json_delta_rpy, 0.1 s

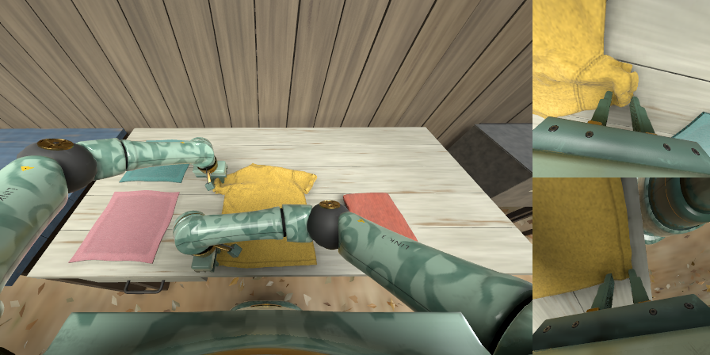R 279 157 794, -1 -1 -100, -100 -1 1, 27. L 577 201 796, 22 0 -98, 0 100 0, 32. Base. Head 0 52. Camera 135 0 1381, 61 0 -79, 0 -100 0

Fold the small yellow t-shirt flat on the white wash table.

{}
